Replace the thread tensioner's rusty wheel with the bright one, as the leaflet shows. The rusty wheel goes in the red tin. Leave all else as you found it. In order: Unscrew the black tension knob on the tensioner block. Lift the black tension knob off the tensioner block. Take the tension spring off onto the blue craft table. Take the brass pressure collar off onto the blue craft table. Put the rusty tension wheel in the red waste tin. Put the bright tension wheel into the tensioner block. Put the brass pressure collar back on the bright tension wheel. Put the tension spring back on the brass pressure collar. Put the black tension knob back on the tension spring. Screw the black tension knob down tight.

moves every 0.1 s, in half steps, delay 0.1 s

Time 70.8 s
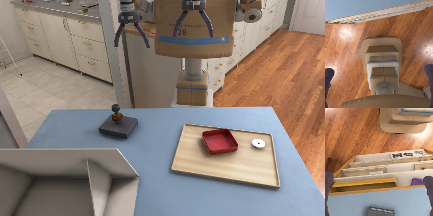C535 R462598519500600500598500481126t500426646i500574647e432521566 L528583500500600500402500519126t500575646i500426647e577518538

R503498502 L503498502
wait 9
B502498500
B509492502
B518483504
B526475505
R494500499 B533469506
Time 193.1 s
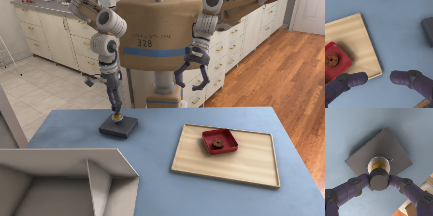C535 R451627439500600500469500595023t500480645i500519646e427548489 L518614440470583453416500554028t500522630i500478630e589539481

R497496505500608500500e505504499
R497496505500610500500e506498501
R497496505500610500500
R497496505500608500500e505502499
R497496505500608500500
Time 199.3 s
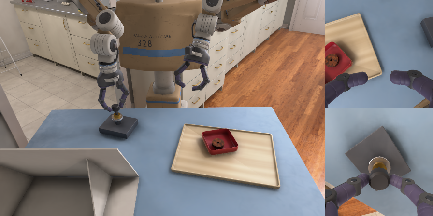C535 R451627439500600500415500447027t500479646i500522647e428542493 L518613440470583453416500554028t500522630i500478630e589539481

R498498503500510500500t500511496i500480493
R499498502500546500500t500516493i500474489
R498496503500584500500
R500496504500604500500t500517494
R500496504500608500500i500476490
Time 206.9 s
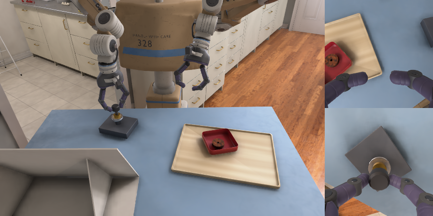C535 R451628439500600500409500459024t500480646i500520646e428543492 L518614440470583453416500554028t500522630i500478630e589539481

R500496504500602500500t500516494
R498496503500608500500
R498496503500606500500
R498496503500608500500
R498496503500608500500e507514492
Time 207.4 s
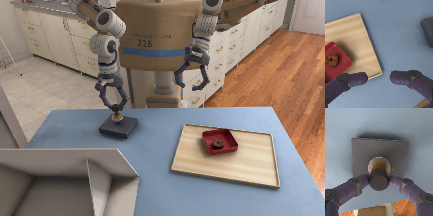C535 R451628439500600500414500551023t500480645i500519646e426548489 L518613440470583453416500554028t500522630i500478630e589539481

R498496503500608500500
R497496505499606502500e511502497
R497496505502606501500
R497496505500606500500e507500500
R497496505500606500500
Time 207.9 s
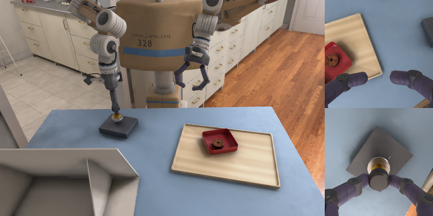C535 R451628439500600500494500600023t500480645i500519646e426549489 L518614440470583453416500554028t500522630i500478630e589539481

R497496505500608500500e509498501
R497496505500606500500
R497496505500608500500e507502500
R497496505500606500500e507502500
R499496506500608500500e507500500
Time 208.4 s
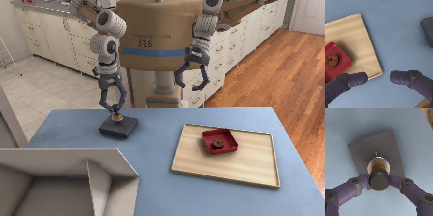C535 R451628439500600500579500561023t500480645i500520646e426548489 L518614440470583453416500554028t500522630i500478630e589539481

R499496506500608500500e505502499
R499496506501606498500e505504499
R499496506501608498500e505502499
R499496506500608500500
R499496506500606500500e507506497
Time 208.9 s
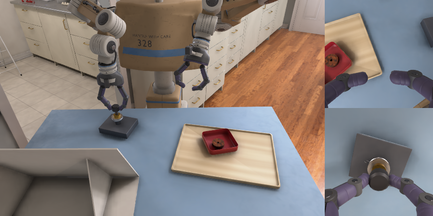C535 R451628439500600500595500468023t500480645i500520646e426549489 L518613440470583453416500554028t500522630i500478630e589539481

R499496506500606500500e506502501
R499496506500606500500e506500501
R499496506500608500500e505502499
R500494504500602500500e507502500
R498494503500566500500
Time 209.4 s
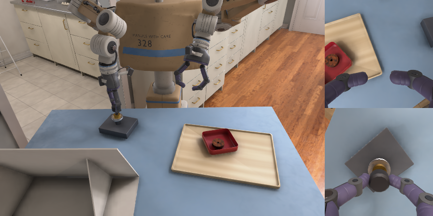C535 R451628439500600500529500404023t500480645i500520646e427548489 L518613440470583453416500554028t500522630i500478630e589539481

R495494504498526499500
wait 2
Rt500511496i500482494
Rt500504499i500494498
Rt500499500i500501500
Rt500497500i500503500
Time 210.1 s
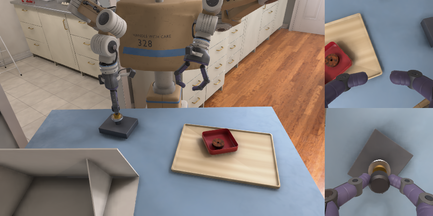C535 R451628439500600500519500402024t500480646i500521647e426548489 L518613440470583453416500554028t500522630i500478630e589539481

Rt500495500i500504500
R496494502t500489500i500509500
R500484504i500509499
R500472504t500494500i500506500
R500460504i500502500
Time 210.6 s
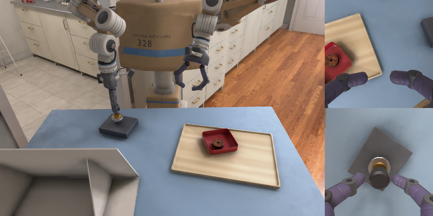C535 R451625439500600500518500402045t500469646i500530646e427547490 L518614440470583453416500554028t500522630i500478630e589539481

R498452503e525478513
R488436504e525466520
R474426505e519464523
R442442507e488470516
R413470508e457480509
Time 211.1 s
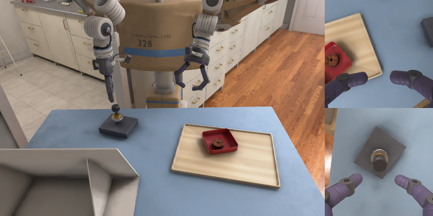C535 R447610439500600499518499402046t500468646i500531647e428538495 L518613440470583453416500554028t500522630i500478630e589539481

R397484508e442486507
R404486508e454490507
R428488508
R454492507
R476494504
